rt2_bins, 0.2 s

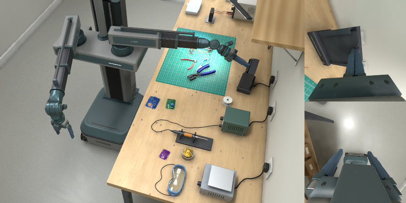R 689 59 16, 0 0 -100, 0 -100 0, 80. L -3 966 170, 14 93 -35, 9 34 93, 1. Camera 1407 816 1399, -61 -20 -77, -30 95 -1

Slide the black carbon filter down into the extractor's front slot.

0 128 128 128 128 128 128 0 128 128 128 128 128 128 126
